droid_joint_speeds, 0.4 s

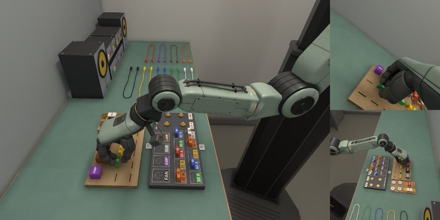R joints 58 19 84 -7 -63 11, 419 -546 47, 2 -4 -100, 38 -92 5, 15, tips 19 39 149, 31 73 150, 8 73 150, -13 49 80. Torso joints 754. Base. Camera 692 -286 525, -72 -29 -63, -39 92 2

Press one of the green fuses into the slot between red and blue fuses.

[0.00, 0.00, -0.06, 0.00, 0.06, 0.01, 0.87, 0.000, 0.003, 0.000, 0.001, -0.003, 0.001, 0.000, -0.004, 0.000, 0.000, 0.000, 0.000, 0.000, 0.000, 0.000, 0.000]
